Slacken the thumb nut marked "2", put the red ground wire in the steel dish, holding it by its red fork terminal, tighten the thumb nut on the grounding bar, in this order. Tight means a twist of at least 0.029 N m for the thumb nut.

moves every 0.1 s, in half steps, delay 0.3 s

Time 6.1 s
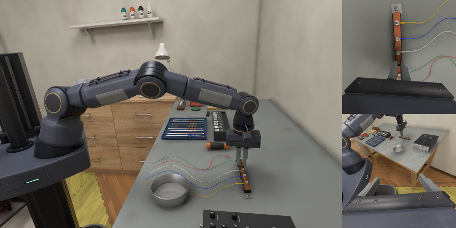C520 R396550304564556553557511419110e318476326 L559611408500600500401500511009e485527402

hold
L498498501
hold
hold
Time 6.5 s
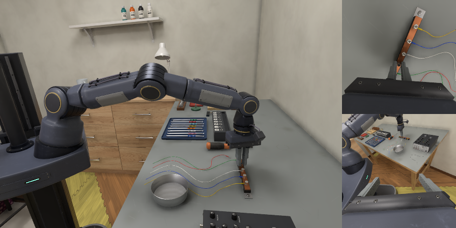C520 R396550304564556553557511419110e318476326 L559611408499600500401499487020e485527401

hold
hold
hold
L495494504
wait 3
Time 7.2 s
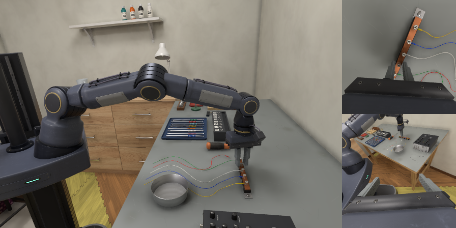C520 R396550304563556553557511419110e318476326 L559611408500600500401499487020e485527402

L496482502499500498500
L495468504497496497497
L491464521487480488500
L485476543475462482500
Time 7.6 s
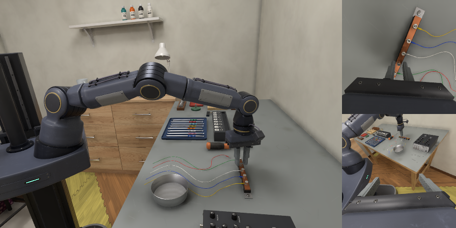C520 R396550304563556553557511419110e318476326 L559610408500600500401500487020e484526401

L480484558467450477500
L481492560462448476500
L480492562459446478500
L481494560458450481500
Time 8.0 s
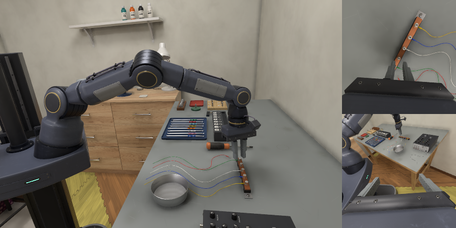C520 R396550304563556553557511419110e318476327 L557605414510599489405506469017e481512406

L484504552463456483500e493480563
L486518540469466489500
R498500501 L492526523483482494500
L496524510492494497500
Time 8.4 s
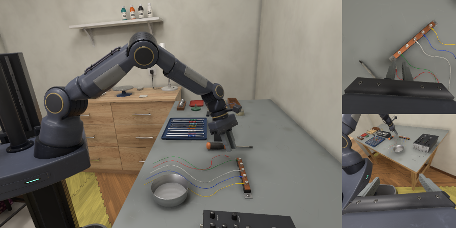C520 R396550304563556553557511419110e318476326 L553604427533589469425505434017e478503421

L497514499
L496504500500500500500
hold
hold
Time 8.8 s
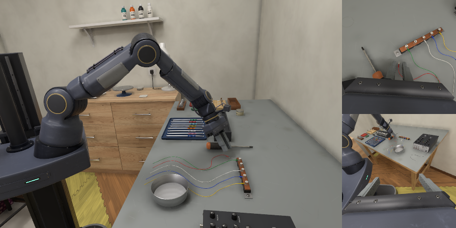C520 R396550304563556553557511419110e318476326 L552609431541584463433500426017e479505425

hold
L498498501
L500498500
hold
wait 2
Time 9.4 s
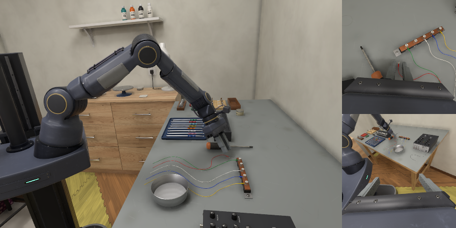C520 R396550304563556553557511419110e318476326 L552609430540584463433500426017e479505425

L499508498500500500497
L499518498
L499522498
L500520500
L500514500
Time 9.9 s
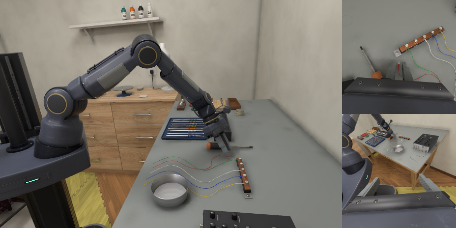C520 R396550304564556553557511419110e318476326 L552611430540584463433500426017e480507425

L500510500
L499504498
hold
L497498499500500500486
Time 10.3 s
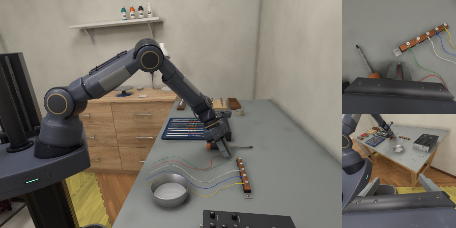C520 R396550304563556553557511419110e318476326 L553615430540584463433500426014e481509425

hold
hold
hold
hold
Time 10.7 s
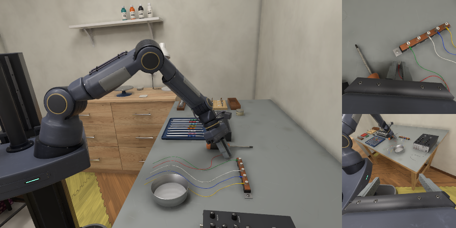C520 R396550304563556553557511419110e318476326 L553615430540584464433500426012e481510425

hold
L498490501
L498476501
L498454501
L499432503499502498500
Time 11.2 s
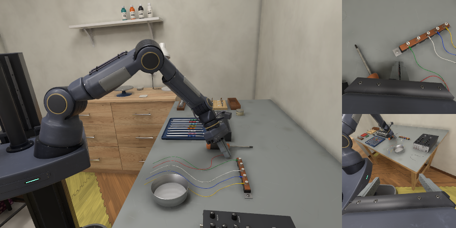C520 R396550304563556553557511419110e318476326 L553615429540584464433500426002e481509425

L497410503
L498390501499504498500
L498380501497506499500
L498378501497508499500
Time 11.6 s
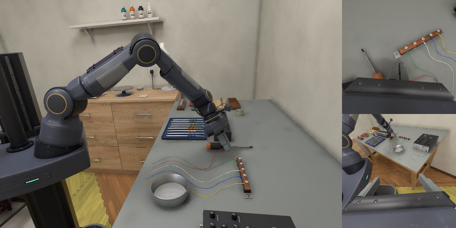C520 R396550304563556553557511419110e318476326 L553602430541584463433500426002e477501424

L496382500497510499500
L491382495497510497500
L485378489497512497500
L478378483497514497500
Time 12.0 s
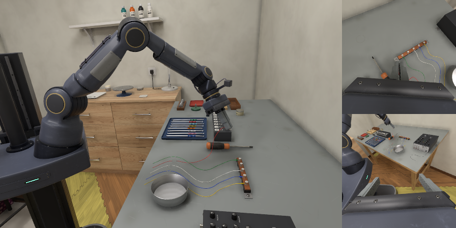C520 R396550304563556553557511419110e318476326 L553578430539583460429500430002e469489424

L470378473497516497500
L463378468494516496500
L456378460494516496500
L446378453494516496500
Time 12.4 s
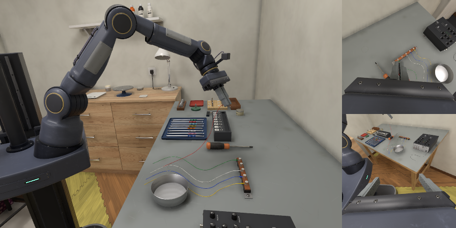C520 R396550304563556553557511419110e318476326 L549553426537581454423500437002e459479425

L439382445495516498500
L433390441495516498500
L425404433495516498500
L422426430495516498500
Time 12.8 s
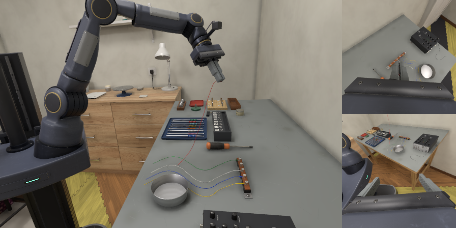C520 R396550304563556553557511419110e318476326 L539528416534578447416500446002e444469427

L422450430495516498500
L421470428495518498500
L425486431493516499500
L428494434493514499500
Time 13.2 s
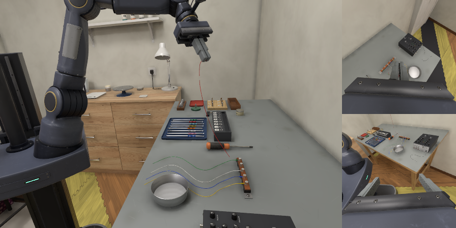C520 R396550304563556553557511419110e318476326 L523512402530575441410500455002e428464435

L435498442495514498500
L440498449497512499500
L450498458497510499500
L457498464496508500500
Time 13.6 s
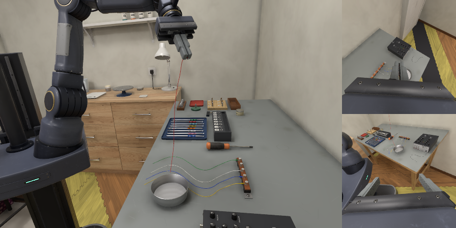C520 R396550304563556553557511419110e318476326 L509511388524573436406500465002e418463442

L467498472496508500500
L474498478
L481498484500504500500
L488498492
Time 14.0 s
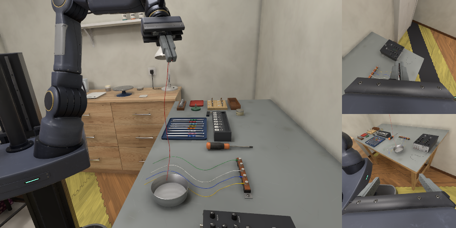C520 R396550304564556553557511419110e318476326 L500510380520571432404500471002e415463446

L493498499
hold
hold
hold
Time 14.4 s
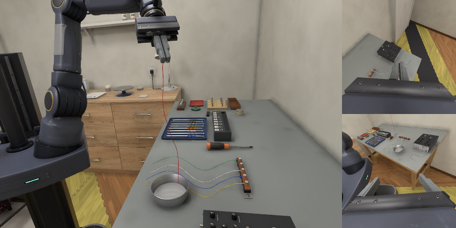C520 R396550304564556553557511419110e318476326 L498510377519571432404500473002e414463446

hold
hold
hold
L497500503
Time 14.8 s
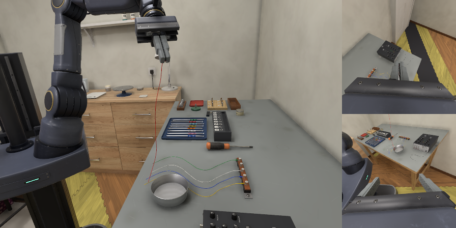C520 R396550304564556553557511419110e318476326 L498510378519571432404500473002e414463446

hold
hold
L498498501
hold
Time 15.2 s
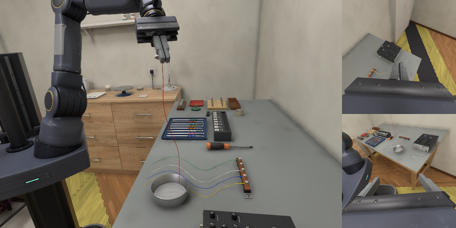C520 R396550304564556553557511419110e318476326 L497511378519571432404500473002e414463446

hold
hold
hold
hold
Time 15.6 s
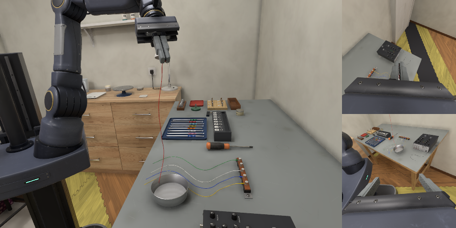C520 R396550304564556553557511419110e318476326 L498511378519571432404500473002e414463446

hold
hold
hold
hold
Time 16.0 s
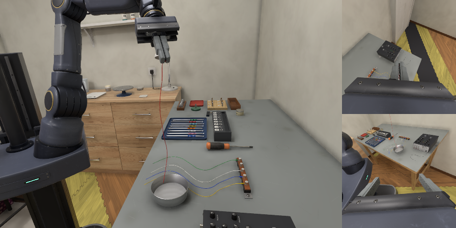C520 R396550304564556553557511419110e318476326 L498511378519571432404500473002e414463446

hold
hold
hold
hold
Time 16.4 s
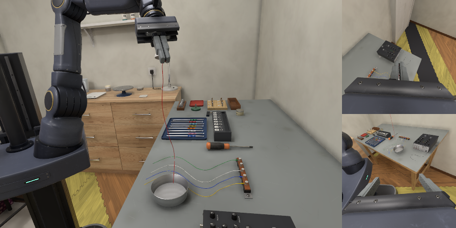C520 R396550304564556553557511419110e318476326 L498511378519571432404500473002e414463446

hold
hold
hold
hold
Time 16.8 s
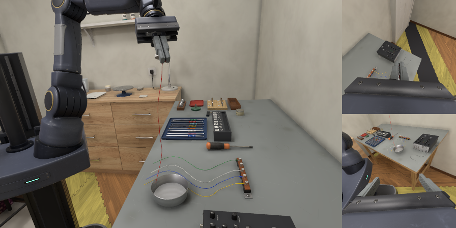C520 R396550304564556553557511419110e318476326 L498511378519571432404500473002e414463446

hold
hold
hold
hold
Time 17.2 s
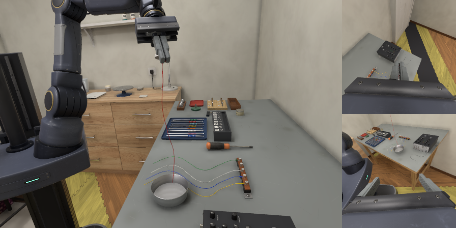C520 R396550304564556553557511419110e318476326 L498511378519571432404500473002e414463446

hold
hold
hold
hold
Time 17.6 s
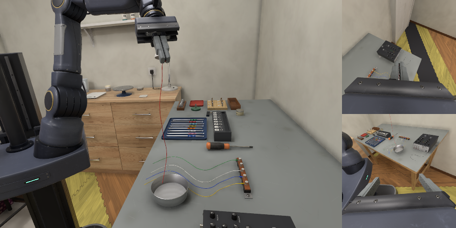C520 R396550304564556553557511419110e318476326 L498511378519571432404500473002e414463446

hold
hold
hold
hold
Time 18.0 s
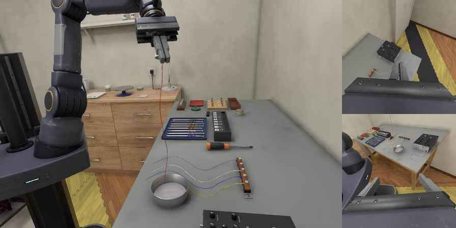C520 R396550304564556553557511419110e318476326 L498511378519571432404500473002e414463446

hold
hold
hold
hold
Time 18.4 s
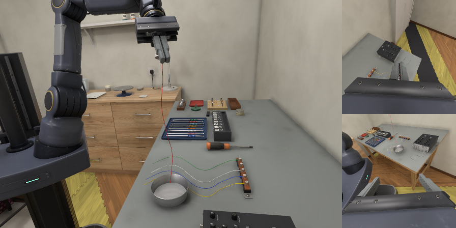C520 R396550304564556553557511419110e318476326 L498511378519571432404500473002e414463446

hold
hold
hold
hold
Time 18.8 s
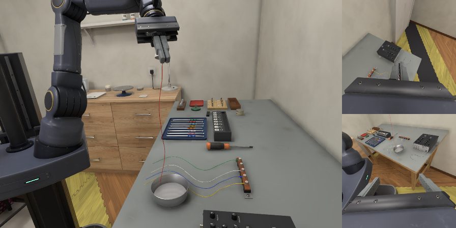C520 R396550304564556553557511419110e318476326 L498511378519571432404500473002e414463446

hold
hold
hold
hold
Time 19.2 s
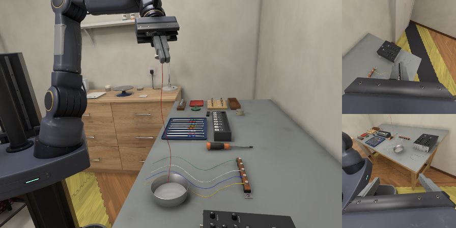C520 R396550304564556553557511419110e318476326 L498511378519571432404500473002e414463446

hold
hold
L497500503
L498512505
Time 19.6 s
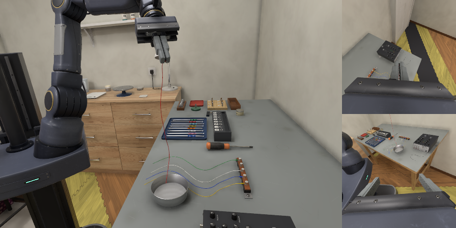C520 R396550304564556553557511419110e318476326 L498511378519571432404500473002e414463446

L496524506
L491528506
L490524506
L489518505
L487512501
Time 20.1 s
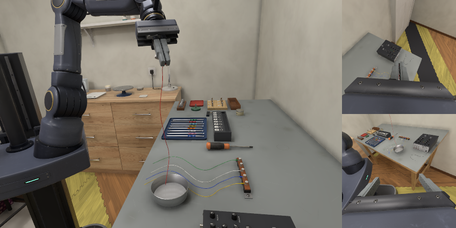C520 R396550304564556553557511419110e318476326 L497514378519571432404500473002e413464447

L485510500
L483510500
L485508500
L485508500
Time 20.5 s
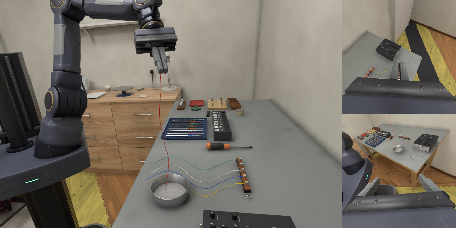C520 R396550304564556553557511419110e318476326 L495518379519571432404500473002e412464448

L485512500
L483518500
L489534505
L493550509
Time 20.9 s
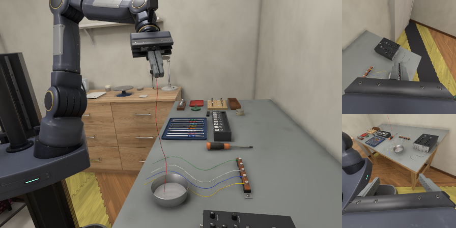C520 R396550304564556553557511419110e318476326 L492520378519571432404500473002e410464449

L498562512
L500564511
L504566509503500501500
L507566508504500500500
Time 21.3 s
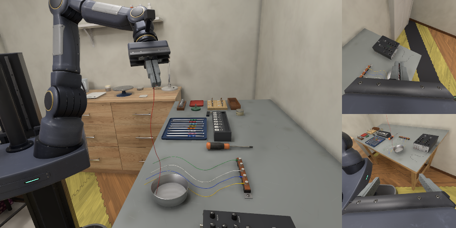C520 R396550304564556553557511419110e318476326 L490529379519571432404500473002e411464449

L516568507507500501500
L519568505510500503500
L524568501510500503500
L524568497509500501500
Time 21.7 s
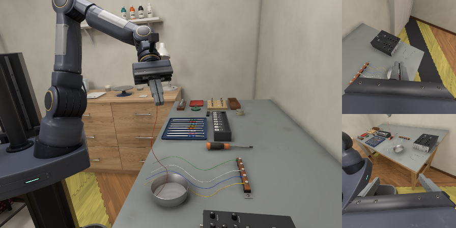C520 R396550304564556553557511419110e318476326 L492543381519572434404500473002e418463444

L522568491509500501500
L518568491510498503500
L510570492510500503500
L502572495510500503500
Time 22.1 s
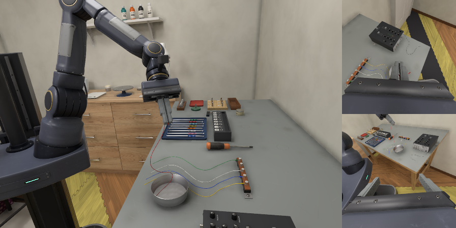C520 R396550304564556553557511419110e318476326 L497558380517577438404500474002e430464433

L494574496510500503500
L488576498510500503500
L487576499510500503500
L485574500510500503500
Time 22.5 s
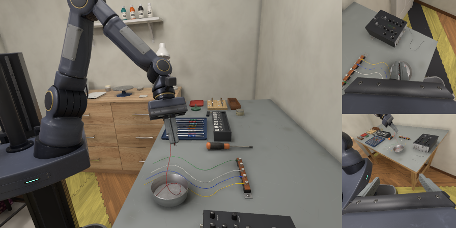C520 R396550304564556553557511419110e318476326 L499573378515581444404500473002e441467424

L485574500510500503500
L486570502510500503500
L490554502509500501500
L492536501
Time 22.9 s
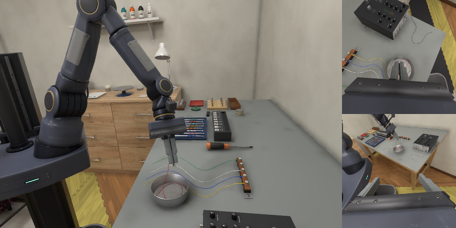C520 R396550304564556553557511419110e318476326 L497589377513586450404499474002e451473416

L494516500
hold
L498498501
hold
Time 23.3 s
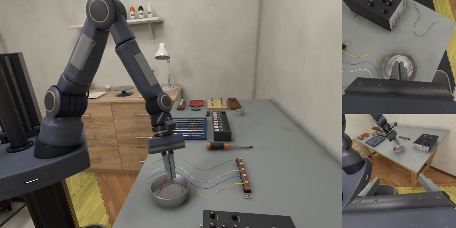C520 R396550304564556553557511419110e318476326 L495600377512588454404500473002e456477413

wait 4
L497498499
hold
L498498501
hold
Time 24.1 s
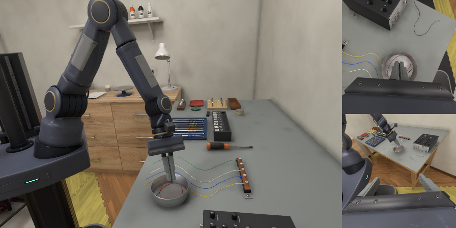C520 R396550304564556553557511419110e318476326 L495600377513588454404500473002e456477413

L499504507
L500512515
L497524525
L498532531e523522499
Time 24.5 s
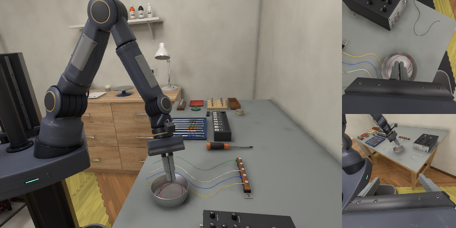C520 R396550304564556553557511419110e318476326 L495600378513588454404500473002e456477414

L497536529
L495538524
L493534516
L495526509
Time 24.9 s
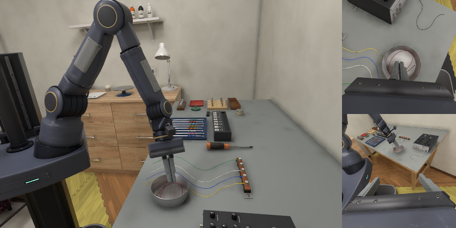C520 R396550304564556553557511419110e318476327 L495607383513588454404500473002e461482414

L495516504
L497506503
hold
L498498501
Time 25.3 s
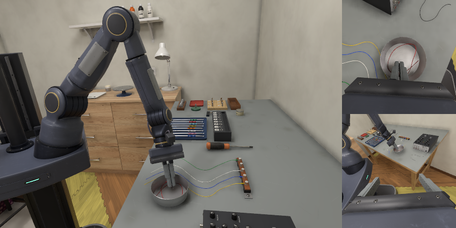C520 R396550304564556553557511419110e318476327 L494613385513588454404500473002e465486414

hold
L498498501500498500511
L498498501
L498496501500500500500
hold
L498498501
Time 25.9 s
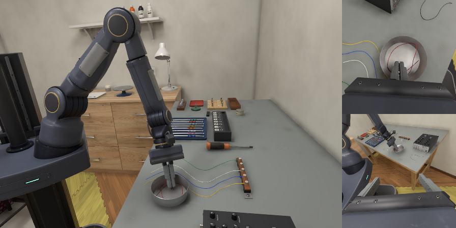C520 R396550304564556553557511419110e318476327 L494613385513588454404500473005e466486414

hold
hold
hold
hold
